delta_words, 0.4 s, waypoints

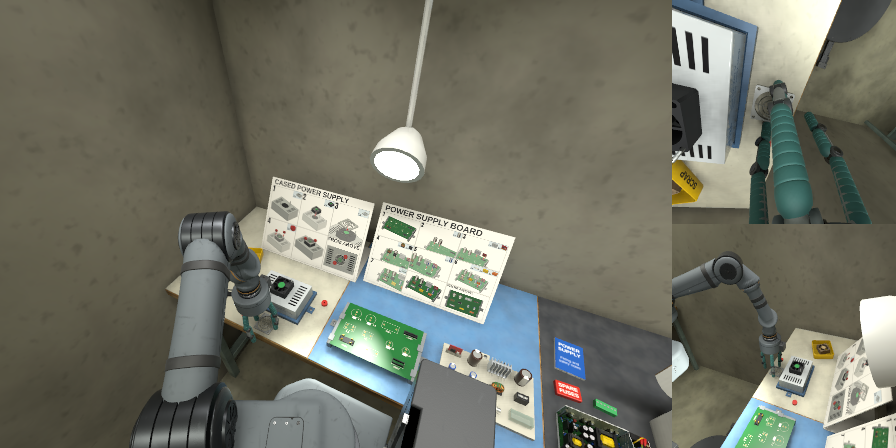R -238 872 509, 0 100 1, 56 0 -83, 71. Base. Camera 886, 0 65 76, 100 0 0

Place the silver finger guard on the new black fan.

R up 12 ccw 1 close 4 B499500500
